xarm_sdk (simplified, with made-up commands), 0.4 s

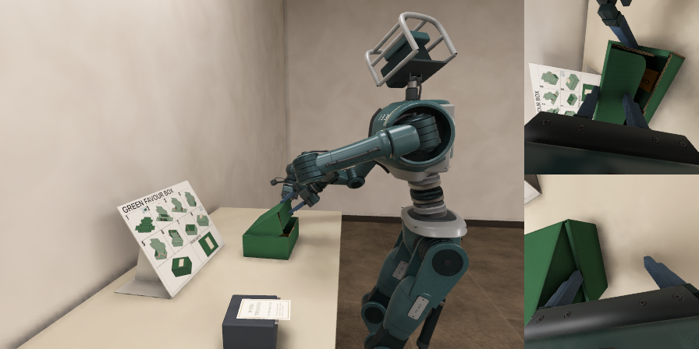R 502 -188 857, 19 34 -92, 4 -94 -33, 110. L 460 -44 933, 79 -1 -62, -62 1 -79, 42. Base. Camera 247 1185 1266, 24 -96 -16, -97 -24 -4
right.set_servo_cartesian([502.2, -188.1, 857.2, -160.2, -11.3, -1.3])
right.set_gripper_position(850)
left.set_servo_cartesian([459.6, -44.4, 933.5, -128.1, -0.1, -90.6])
left.set_gripper_position(328)
base.move(0.0, 0.0, 0.0)

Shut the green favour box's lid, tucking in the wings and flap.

right.set_servo_cartesian([501.5, -189.4, 838.8, -164.1, -10.6, -1.1])
right.set_gripper_position(849)
left.set_servo_cartesian([448.1, -43.1, 899.0, -124.0, 0.4, -90.7])
left.set_gripper_position(383)
base.move(0.0, -0.1, 0.0)
